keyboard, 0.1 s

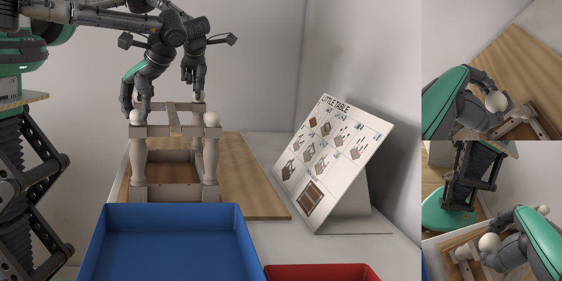R -162 208 926, 0 100 -1, -71 1 70, 33, tips 15 22 124, 23 70 125, 6 72 125, -10 40 65, -21 39 58. L -30 207 1241, -1 100 -1, 2 -1 -100, 33, tips 15 -22 124, 23 -71 125, 6 -69 125, -10 -40 63, -21 -39 57. Base. Camera 459, 1 27 96, 100 -4 0

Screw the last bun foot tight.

R> w1 e12 x16 index 0 -1 0 middle 0 -1 0 ring 0 0 -2 little 1 0 -1 L> e12 x15 index 1 1 1 middle 0 2 0 little 0 -1 -2
